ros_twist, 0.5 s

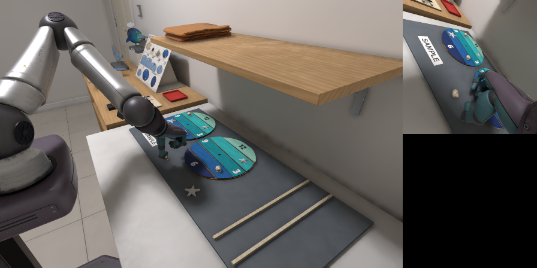R 434 55 45, 1 -1 -100, 87 49 1, 19, tips 17 23 106, 17 70 108, 6 44 74, -10 40 66, -21 39 59. Base. Camera 224 -547 492, 41 75 -52, 86 -50 -4

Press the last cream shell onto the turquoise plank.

twist: {linear: {x: -0.026, y: 0.020, z: -0.013}, angular: {x: 0.00, y: 0.00, z: 0.17}}
gripper: {position: 0.019}
thumb: {thumb_x: 0.000, thumb_y: 0.000, thumb_z: 0.000}
index: {index_x: 0.000, index_y: 0.000, index_z: 0.000}
middle: {middle_x: 0.000, middle_y: 0.000, middle_z: 0.000}
ring: {ring_x: 0.000, ring_y: 0.000, ring_z: 0.000}
little: {little_x: 0.000, little_y: 0.000, little_z: 0.000}
cmd_vel: {linear: {x: 0.000, y: 0.000}, angular: {z: 0.000}}
